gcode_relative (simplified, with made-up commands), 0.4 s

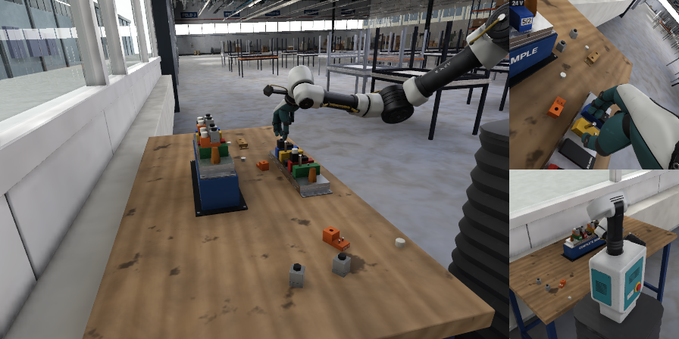R 416 -632 1020, 2 -1 -100, -5 -100 1, 33, tips 15 23 124, 23 71 126, 6 71 126, -10 40 62, -21 40 56. Base. Camera 911 346 1327, -34 -86 -37, -92 38 -4

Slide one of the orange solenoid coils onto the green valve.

G91 G1 X40.5 Y82.0 Z-12.7 A-0.9 B0.3 C4.6 S33.1
M100 (ring) 0.0 0.9 3.0
M100 (little) -0.6 -0.2 3.4
